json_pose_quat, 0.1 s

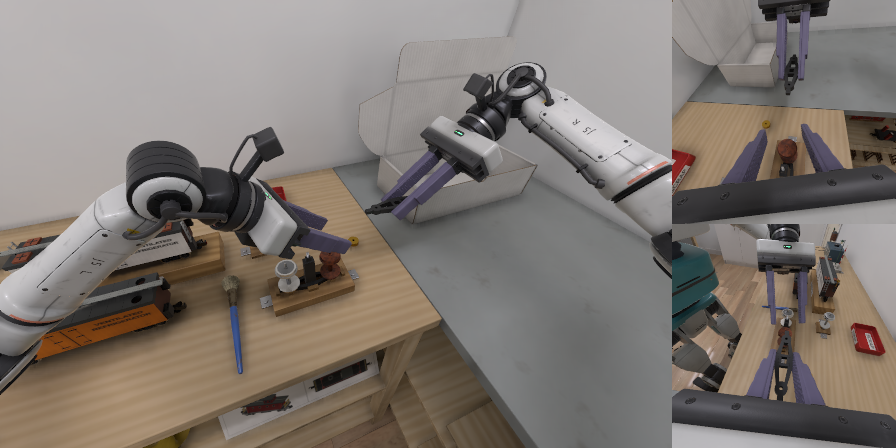R 518 -128 166, -25 71 -66, 95 32 -1, 27. L 479 -10 139, 40 -62 -68, -84 -54 0, 60. Base. Camera 154 -4 452, 75 -4 -67, -5 -100 0
{"right": {"position": [0.518, -0.128, 0.166], "rotation": [0.339, -0.532, -0.738, -0.239], "gripper": 0.027}, "left": {"position": [0.479, -0.010, 0.139], "rotation": [0.190, 0.804, -0.440, 0.352], "gripper": 0.060}, "base": [0.000, 0.000, 0.000]}

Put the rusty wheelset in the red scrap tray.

{"right": {"gripper": 0.000}, "left": {"position": [0.478, -0.010, 0.136]}}
